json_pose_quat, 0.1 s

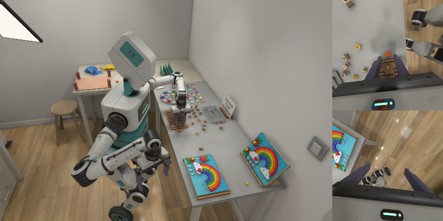R 330 -420 232, 0 0 -100, -64 -77 0, 128. L 341 195 64, 0 0 -100, -91 -42 0, 44. Base. Camera 516 -984 1064, -19 78 -59, 97 25 2
{"right": {"position": [0.330, -0.420, 0.232], "rotation": [0.001, -0.940, 0.342, 0.002], "gripper": 0.128}, "left": {"position": [0.341, 0.195, 0.064], "rotation": [0.002, -0.843, 0.537, -0.001], "gripper": 0.044}, "base": [0.000, 0.000, 0.000]}

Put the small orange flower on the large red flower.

{"left": {"position": [0.340, 0.196, 0.051], "rotation": [0.002, -0.843, 0.538, 0.000]}}
